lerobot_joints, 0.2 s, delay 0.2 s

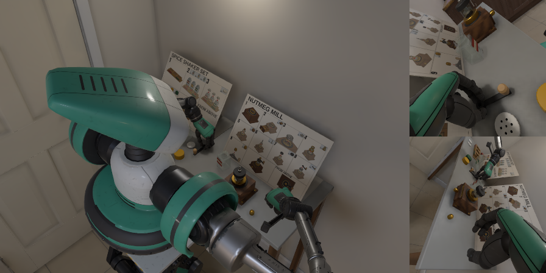R joints -15 88 -13 129 84 -26 -43, 355 -226 1035, 30 -2 -95, 32 94 8, 33, tips 15 23 124, 24 70 125, 6 71 125, -10 40 66, -22 39 59. L joints 47 41 -60 53 103 -66 -91, 499 274 895, 1 1 -100, -11 99 1, 13, tips 15 -31 124, 24 -59 125, 6 -60 125, -10 -40 66, -21 -39 59. Torso joints 436. Base. Camera -302 -527 2051, 51 51 -70, 70 -71 -1
{"right_j1.pos": -15.2, "right_j2.pos": 88.2, "right_j3.pos": -12.9, "right_j4.pos": 129.5, "right_j5.pos": 83.7, "right_j6.pos": -26.0, "right_j7.pos": -43.2, "right_grip.pos": 34, "right_thumb_x.pos": 15.2, "right_thumb_y.pos": 22.7, "right_thumb_z.pos": 124.0, "right_index_x.pos": 24.1, "right_index_y.pos": 70.1, "right_index_z.pos": 125.0, "right_middle_x.pos": 6.1, "right_middle_y.pos": 71.1, "right_middle_z.pos": 125.2, "right_ring_x.pos": -9.8, "right_ring_y.pos": 40.3, "right_ring_z.pos": 65.8, "right_little_x.pos": -21.6, "right_little_y.pos": 39.0, "right_little_z.pos": 59.4, "left_j1.pos": 46.9, "left_j2.pos": 40.8, "left_j3.pos": -59.6, "left_j4.pos": 53.2, "left_j5.pos": 103.3, "left_j6.pos": -66.1, "left_j7.pos": -90.7, "left_grip.pos": 14, "left_thumb_x.pos": 15.3, "left_thumb_y.pos": -31.4, "left_thumb_z.pos": 124.2, "left_index_x.pos": 24.1, "left_index_y.pos": -58.9, "left_index_z.pos": 125.3, "left_middle_x.pos": 6.1, "left_middle_y.pos": -60.4, "left_middle_z.pos": 125.2, "left_ring_x.pos": -10.1, "left_ring_y.pos": -40.3, "left_ring_z.pos": 65.8, "left_little_x.pos": -21.2, "left_little_y.pos": -39.1, "left_little_z.pos": 59.4, "t1.pos": 436.4, "forward.pos": 0.0, "left.pos": 0.0, "turn_left.pos": 0.0}

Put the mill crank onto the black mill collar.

{"right_j1.pos": -15.2, "right_j2.pos": 88.2, "right_j3.pos": -12.9, "right_j4.pos": 129.5, "right_j5.pos": 83.7, "right_j6.pos": -26.0, "right_j7.pos": -43.2, "right_grip.pos": 34, "right_thumb_x.pos": 15.3, "right_thumb_y.pos": 22.7, "right_thumb_z.pos": 124.0, "right_index_x.pos": 24.1, "right_index_y.pos": 70.2, "right_index_z.pos": 125.0, "right_middle_x.pos": 6.1, "right_middle_y.pos": 71.1, "right_middle_z.pos": 124.5, "right_ring_x.pos": -9.8, "right_ring_y.pos": 40.2, "right_ring_z.pos": 65.8, "right_little_x.pos": -21.0, "right_little_y.pos": 39.7, "right_little_z.pos": 58.6, "left_j1.pos": 47.0, "left_j2.pos": 41.3, "left_j3.pos": -59.5, "left_j4.pos": 54.1, "left_j5.pos": 103.3, "left_j6.pos": -66.2, "left_j7.pos": -90.0, "left_grip.pos": 0, "left_thumb_x.pos": 16.2, "left_thumb_y.pos": -45.2, "left_thumb_z.pos": 120.2, "left_index_x.pos": 22.3, "left_index_y.pos": -52.7, "left_index_z.pos": 123.1, "left_middle_x.pos": 6.0, "left_middle_y.pos": -54.0, "left_middle_z.pos": 122.2, "left_ring_x.pos": -10.0, "left_ring_y.pos": -40.3, "left_ring_z.pos": 61.5, "left_little_x.pos": -20.0, "left_little_y.pos": -39.1, "left_little_z.pos": 55.2, "t1.pos": 436.4, "forward.pos": 0.0, "left.pos": 0.0, "turn_left.pos": 0.0}
